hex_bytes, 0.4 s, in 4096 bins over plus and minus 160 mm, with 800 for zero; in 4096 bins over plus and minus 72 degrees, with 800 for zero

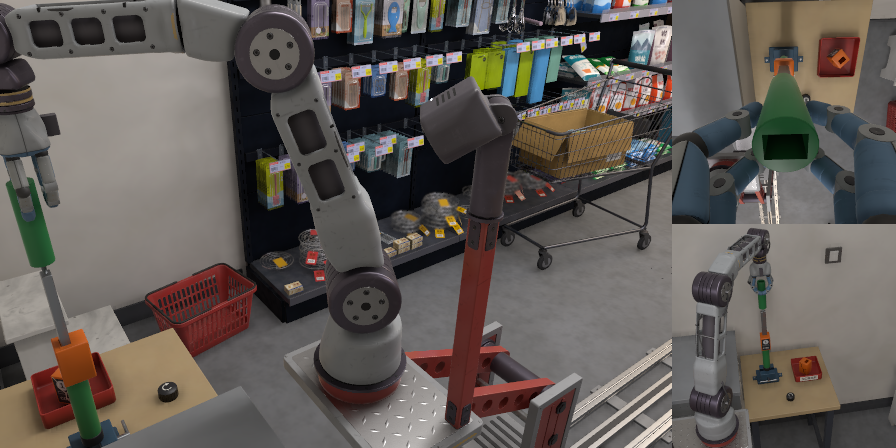R -462 359 771, 0 100 0, -56 0 83, 31, tips 19 -22 146, 18 24 147, -18 5 140, -18 -5 140. Camera 926, 0 46 89, 100 0 0

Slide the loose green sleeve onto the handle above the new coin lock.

8007FE9197FC805800DF380080080080080C800800800800800800800
